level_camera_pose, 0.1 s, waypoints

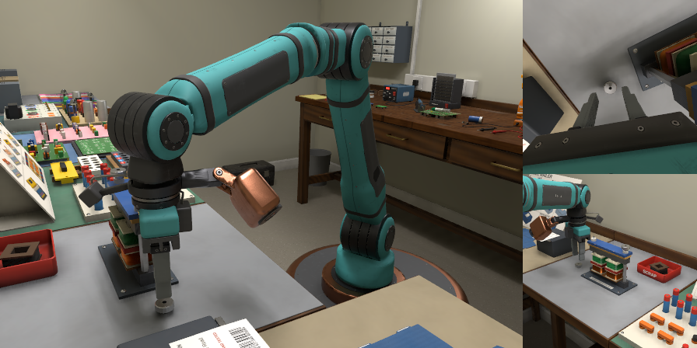R -141 336 541, 0 100 0, -29 0 96, 43. Base. Camera 390, 0 31 95, 100 -1 0
R465584385500600500471500596043 B500500500

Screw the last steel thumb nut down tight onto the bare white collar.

R465585385500600500468500595043
